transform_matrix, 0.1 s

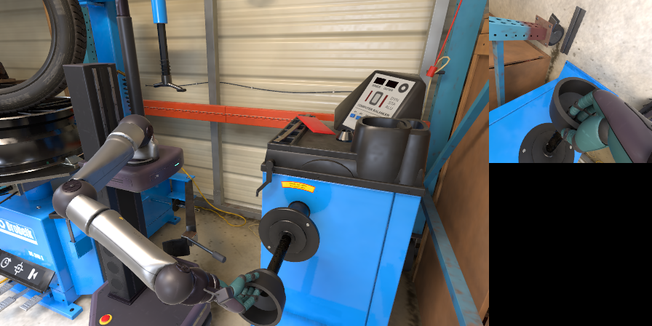R 596 -216 751, 30 95 -4, 33 -14 -93, 2, tips 16 38 124, 22 58 125, 4 52 124, -12 57 121, -26 66 109. Camera 786 -745 1304, -36 85 -38, 92 38 0
matrix: 0.897 0.325 0.299 0.596 -0.266 -0.143 0.953 -0.216 0.353 -0.935 -0.042 0.751; gripper: 0.002; thumb: 0.016 0.038 0.124; index: 0.022 0.058 0.125; middle: 0.004 0.052 0.124; ring: -0.012 0.057 0.121; little: -0.026 0.066 0.109

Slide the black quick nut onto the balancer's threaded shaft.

matrix: 0.896 0.327 0.299 0.596 -0.268 -0.139 0.953 -0.209 0.353 -0.935 -0.037 0.752; gripper: 0.000; thumb: 0.016 0.078 0.100; index: 0.020 0.037 0.115; middle: 0.005 0.044 0.120; ring: -0.011 0.051 0.119; little: -0.027 0.066 0.109
